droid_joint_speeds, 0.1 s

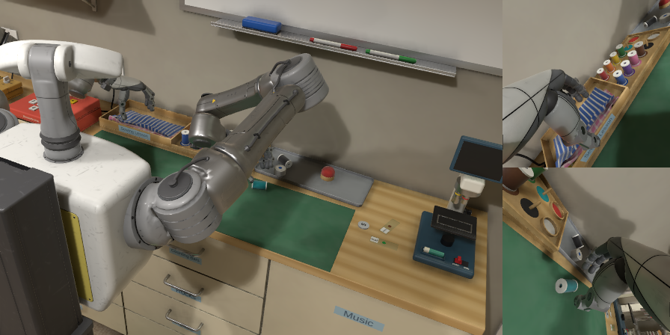R joints 106 38 -109 105 -120 92 -81, 605 -169 66, 5 -51 -86, 95 -24 20, 53, tips 13 16 134, 25 85 135, 7 85 135, -11 86 131. L joints 105 81 -124 119 49 -19 62, 656 288 118, 12 -6 -99, -88 46 -14, 77, tips 11 -4 134, 25 -97 135, 6 -98 135, -12 -98 131. Torso joints 605. Base. Camera -465 -562 851, 77 30 -56, 40 -91 7

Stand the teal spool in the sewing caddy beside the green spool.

[0.05, -0.04, -0.09, 0.13, -0.15, -0.12, -0.29, 0.49, 0.000, 0.000, 0.000, 0.000, 0.000, 0.000, 0.000, 0.000, 0.000, 0.000, 0.000, 0.000, 0.00, 0.00, 0.00, 0.00, 0.00, 0.00, 0.00, 0.26, 0.000, 0.000, 0.000, 0.000, 0.000, 0.000, 0.000, 0.000, 0.000, 0.000, 0.000, 0.000, 0.000, 0.000, 0.000, 0.00]
